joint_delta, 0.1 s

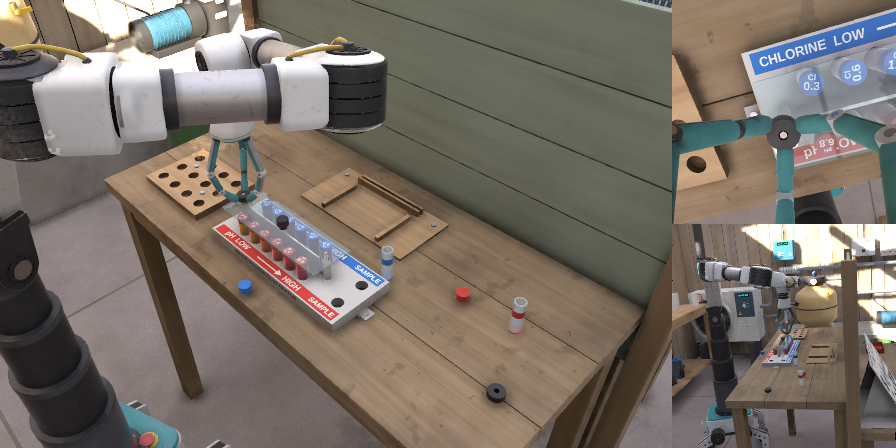R joints 83 55 -99 113 -100 79 35, 414 -187 85, 0 0 -100, -91 -41 0, 20, tips 0 -17 198, 14 9 198, -13 9 198. Torso joints 449. Base. Camera -363 -825 814, 68 37 -64, 45 -89 -4

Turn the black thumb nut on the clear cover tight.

R493502512502495505860498t500524491i470480485m529480484 B500500500
